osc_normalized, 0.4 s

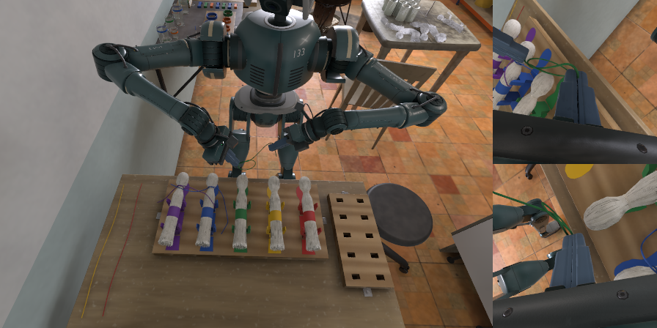R 390 -129 123, 0 49 -87, 96 -24 -14, 0. L 334 -4 135, -2 -77 -64, -41 59 -70, 0. Base. Camera 838 -95 771, -56 1 -83, -2 100 2

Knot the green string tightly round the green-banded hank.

[-0.051, -0.025, -0.143, -0.039, -0.136, 0.265, 1.00, -0.080, 0.000, -0.111, 0.057, -0.086, -0.091, 1.00, 0.000, 0.000, 0.000]
